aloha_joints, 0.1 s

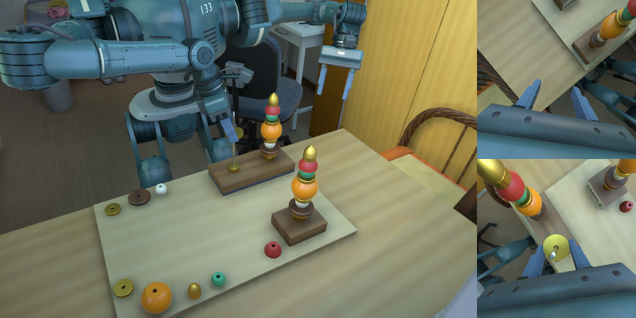R joints 102 23 -99 124 -94 63 33, 336 30 952, 13 32 -94, 93 -35 1, 46. L joints 117 110 -107 133 -80 80 -26, 306 357 968, 27 -32 -91, -77 -64 0, 60. Torso joints 361. Base. Camera 958 -255 1404, -71 34 -62, 44 90 0
[2.046, 1.919, -1.862, 2.321, -1.390, 1.400, -0.445, 0.55, 1.787, 0.402, -1.729, 2.157, -1.641, 1.105, 0.583, 0.42, 0.361, 0.000, 0.000, 0.000]

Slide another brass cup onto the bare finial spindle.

[2.047, 1.919, -1.862, 2.321, -1.390, 1.401, -0.445, 0.55, 1.694, 0.387, -1.815, 2.151, -1.794, 1.052, 0.620, 0.32, 0.361, 0.000, 0.000, 0.000]
